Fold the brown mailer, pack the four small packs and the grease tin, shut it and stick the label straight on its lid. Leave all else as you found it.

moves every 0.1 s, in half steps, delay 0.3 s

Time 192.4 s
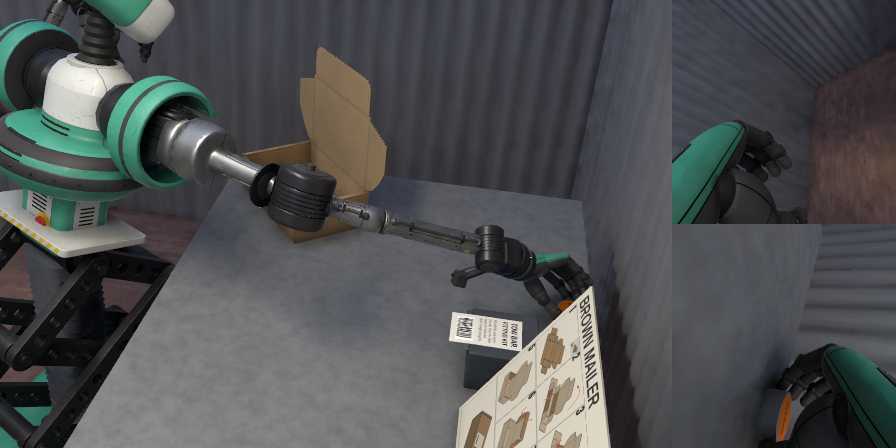C532 R616733559565568467546500589049t515512625i521576625m504575625r487574621l472590609e496674548 L387699753507598521406514469040t515481625i521425625m504426625r488425621l472423609e318719707

Ri499488498m500493498r500498500
Rl500499500
Rl500498501
hold
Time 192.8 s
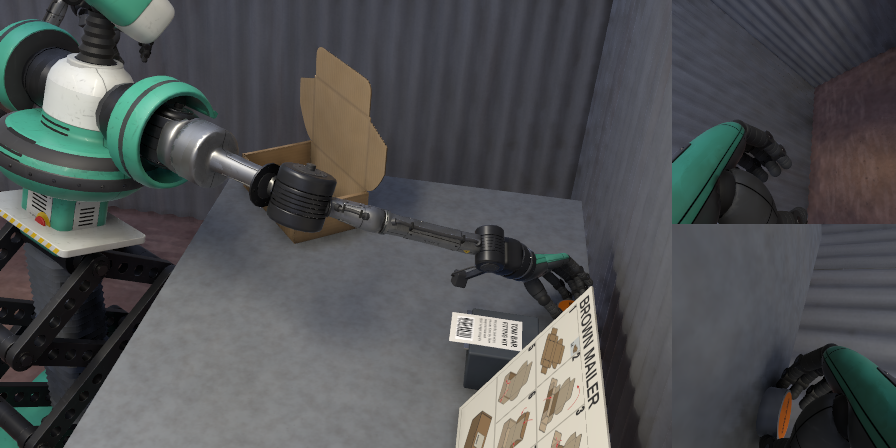C532 R616733559565568467546500589045t515516624i521576626m504576625r487570621l472589609e496674548 L387699753507598521406514469040t515481625i521425625m504426625r488425621l472423609e318719707

hold
Rl500501500
R497498500
hold
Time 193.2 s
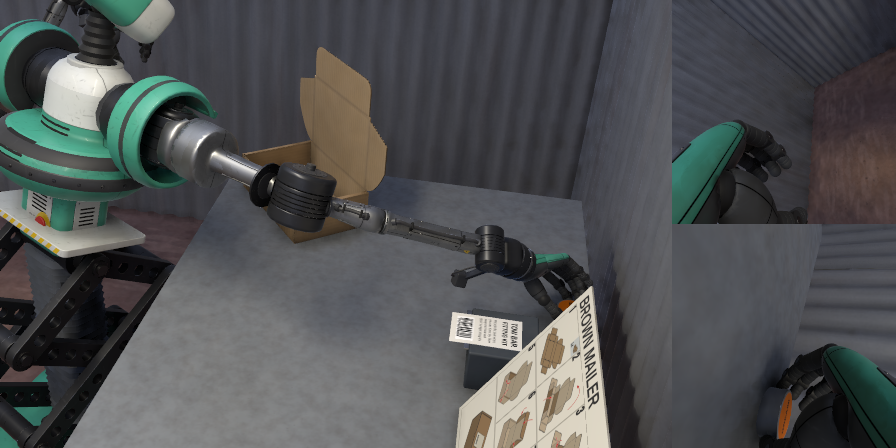C532 R616733559565568467546500589045t515516624i521575626m504576625r487569621l472588610e496674548 L387699753507598521406514469040t515481625i521425625m504426625r488425621l472423609e318719707

hold
hold
R491476501
R479456505
